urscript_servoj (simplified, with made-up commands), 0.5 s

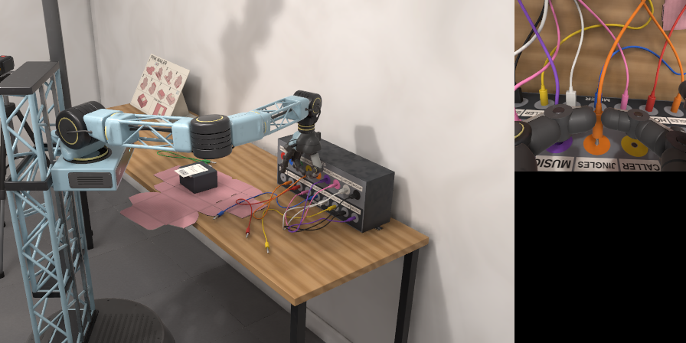R joints 34 84 87 88 -84 85 -73, 811 115 150, 3 4 -100, -60 80 1, 4, tips 0 -16 158, 30 95 177, 0 11 161, -30 95 176. Torso joints 549. Base. Camera 612 -1929 1112, 1 91 -42, 100 -1 0
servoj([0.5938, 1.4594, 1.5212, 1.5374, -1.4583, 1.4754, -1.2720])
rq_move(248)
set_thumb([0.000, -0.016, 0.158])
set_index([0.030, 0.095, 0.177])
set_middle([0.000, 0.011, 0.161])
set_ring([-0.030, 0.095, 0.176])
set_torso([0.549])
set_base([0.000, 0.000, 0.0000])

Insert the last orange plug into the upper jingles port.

servoj([0.5756, 1.4683, 1.5084, 1.5114, -1.4646, 1.4644, -1.2916])
rq_move(255)
set_thumb([0.000, -0.009, 0.153])
set_index([0.030, 0.095, 0.176])
set_middle([0.000, -0.001, 0.154])
set_base([0.000, 0.000, 0.0003])
